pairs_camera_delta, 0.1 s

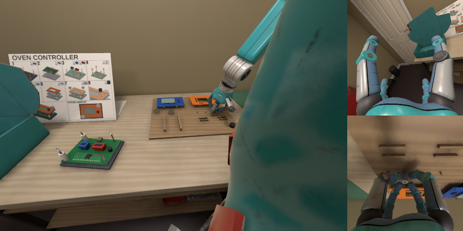R 205 -38 569, -4 55 84, -76 -56 33, 19, tips 0 -15 124, 18 0 123, 0 17 123, -17 0 123. L -453 137 -229, -60 -41 68, 78 -50 39, 126, tips 0 73 123, 73 0 123, 0 -73 123, -73 0 123. Base. Head -55 36. Camera 344, 0 -81 -59

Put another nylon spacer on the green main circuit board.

R: position x=+0 y=+3 z=+3 rotation rx=+0.1 ry=+0.0 rz=+0.0 grip=-10 thumb thumb_x=+0 thumb_y=+6 thumb_z=+0 index index_x=-5 index_y=+0 index_z=+0 middle middle_x=+0 middle_y=-5 middle_z=+0 ring ring_x=+5 ring_y=+0 ring_z=+0 | L: position x=+0 y=+0 z=+0 | base forward=+0 left=+0 turn_left=+0.0
